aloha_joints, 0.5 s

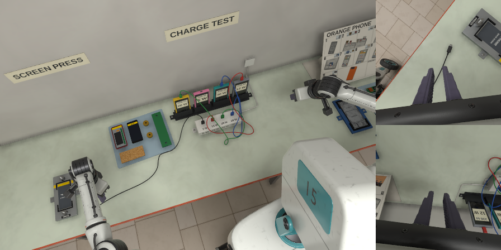R joints 101 78 -97 116 73 -77 53, 490 -404 191, 42 -11 -90, 25 97 0, 24. L joints 74 56 -70 62 69 -100 -50, 500 530 102, -14 17 -98, 80 60 -1, 21. Torso joints 390. Base. Camera 105 225 1215, 42 -13 -90, -44 -90 -7
[1.293, 0.974, -1.217, 1.074, 1.211, -1.752, -0.872, 0.16, 1.762, 1.370, -1.685, 2.020, 1.279, -1.343, 0.932, 0.19, 0.390, 0.000, 0.000, 0.000]

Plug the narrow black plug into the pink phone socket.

[1.240, 0.963, -1.354, 1.192, 0.985, -1.652, -1.133, 0.16, 1.763, 1.369, -1.685, 2.023, 1.276, -1.345, 0.937, 0.19, 0.390, 0.000, 0.000, 0.000]
